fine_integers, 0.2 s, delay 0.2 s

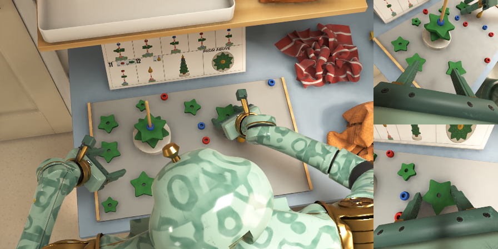R 505 -138 29, 59 26 -77, 41 -91 0, 67. L 383 200 106, 37 -53 -76, -82 -58 0, 73. Base. Camera -66 71 1333, 39 -6 -92, -15 -99 0
50461,-13806,2870,-27630,-5925,-10044,6661,38317,19968,10627,23855,-12369,8731,7268,0,0,0

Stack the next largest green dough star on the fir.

50532,-13276,6990,-27619,-5923,-10052,6522,34855,15344,8491,23450,-12877,8573,7268,-3,3,0
